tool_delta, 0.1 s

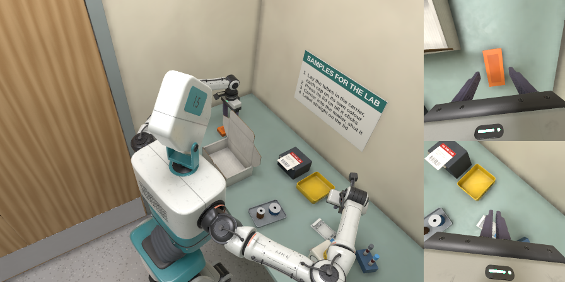R 506 1058 669, 18 89 43, 90 3 -42, 9. L 96 1128 1267, 0 100 0, -51 0 86, 84. Base. Camera 1196, 0 71 70, 100 0 0

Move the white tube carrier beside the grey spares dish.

R480518503495485513508 L500500500 B500500500
